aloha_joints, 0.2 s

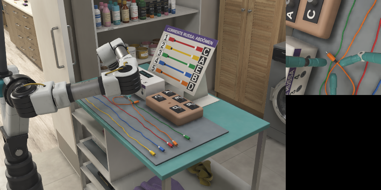R joints 106 30 -89 101 -107 90 83, 617 -52 59, 41 -9 -91, -88 20 -42, 29, tips 0 -21 168, 18 11 167, -18 10 167. Torso joints 250. Base. Camera -175 -1384 832, 49 75 -44, 83 -56 -4
[1.844, 0.529, -1.560, 1.763, -1.873, 1.575, 1.450, 0.17, 0.000, -0.021, 0.168, 0.018, 0.011, 0.167, -0.018, 0.010, 0.167, 0.250, 0.000, 0.000, 0.000]

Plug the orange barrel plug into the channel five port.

[1.825, 0.517, -1.572, 1.737, -1.893, 1.571, 1.481, 0.17, 0.000, -0.021, 0.167, 0.018, 0.011, 0.167, -0.019, 0.010, 0.167, 0.250, 0.000, 0.000, 0.000]
